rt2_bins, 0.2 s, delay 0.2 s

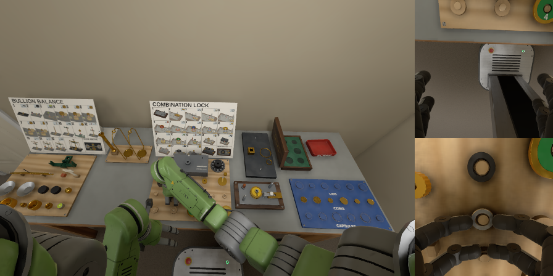R 378 158 6, 0 0 -100, -100 1 0, 20, tips 19 -19 130, 18 17 130, -18 11 128, -18 -11 128. L 188 188 120, 0 0 -100, 0 -100 0, 126, tips 18 74 147, 18 -74 147, -18 -74 147, -18 74 147. Base. Camera 105 3 797, 61 1 -79, 2 -100 0

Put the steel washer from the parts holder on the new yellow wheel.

0 128 126 134 128 128 128 246 128 126 129 128 130 129 128 131 129 128 126 129 128 128 128 128 128 128 0 128 128 128 128 128 128 128 128 128 128 128 128 128 128 128
